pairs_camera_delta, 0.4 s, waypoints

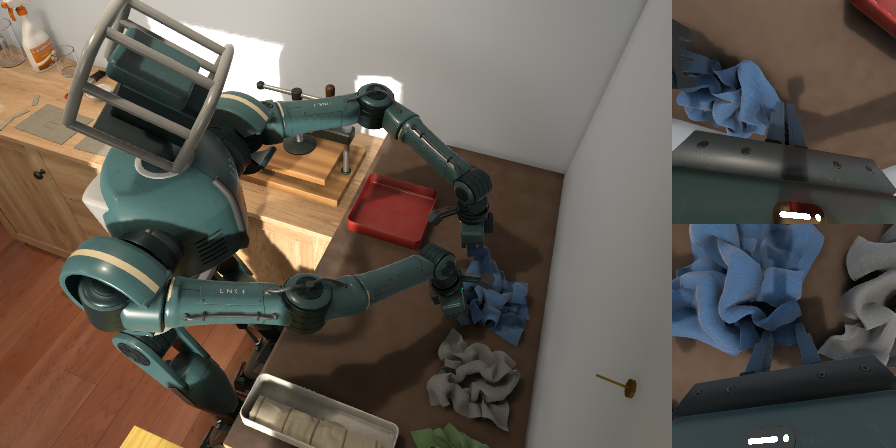R 292 204 1159, 43 61 66, -4 75 -66, 32. L 324 62 1206, 18 67 72, 16 -74 65, 2. Base. Camera 1017, 1 -66 -75

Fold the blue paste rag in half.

R: position x=-5 y=+1 z=+3 rotation rx=+0.0 ry=-0.7 rz=+0.6 | L: position x=-4 y=-1 z=+2 rotation rx=+0.0 ry=+0.0 rz=+0.1 grip=+1 | base forward=+0 left=+0 turn_left=+0.0
